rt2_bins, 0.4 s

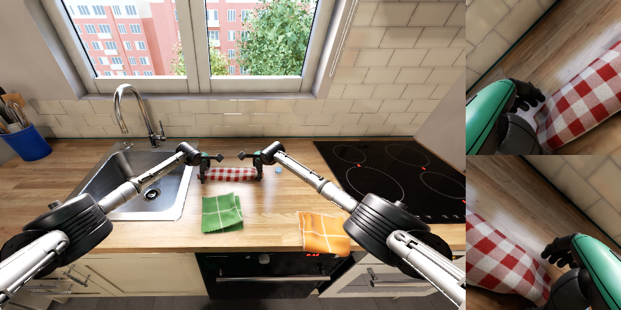R 654 -110 177, 2 1 -100, 100 6 2, 76, tips 15 1 124, 21 92 126, 4 93 125, -12 93 122, -28 94 107. L 647 125 174, 1 1 -100, -100 10 -1, 84, tips 15 3 125, 21 -96 125, 4 -96 125, -13 -96 122, -28 -95 107. Base. Head 0 39. Camera 88 0 732, 77 0 -63, 0 -100 0

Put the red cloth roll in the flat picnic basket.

0 128 128 124 128 128 128 53 128 128 128 128 128 128 128 128 128 128 128 128 128 128 128 128 128 124 128 128 128 33 128 128 128 128 128 128 128 128 128 128 128 128 128 128 128 128 128 128 128 128
